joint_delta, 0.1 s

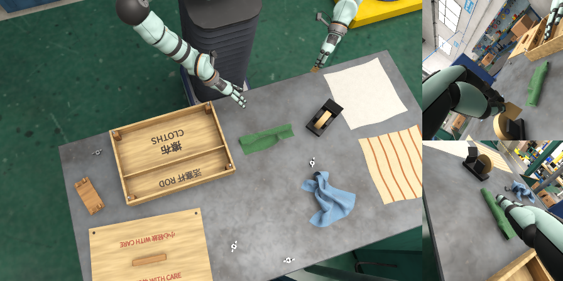R joints 106 53 -132 112 21 -14 114, 450 -120 972, -11 14 -98, 82 58 -1, 25, tips 47 87 63, 22 121 81, 4 129 86. L joints 82 87 -100 120 -2 -9 99, 481 222 1063, 32 -27 -91, -69 59 -42, 0, tips 13 -32 105, 18 -42 105, 4 -38 106. Torso joints 336. Base. Camera 958 -358 2091, -29 10 -95, 31 95 1

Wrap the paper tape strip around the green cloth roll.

R500495499494502504500500t500500500i500500500m500500500 L497498502494498505500500t501490496i500505498m500504498 B504503500
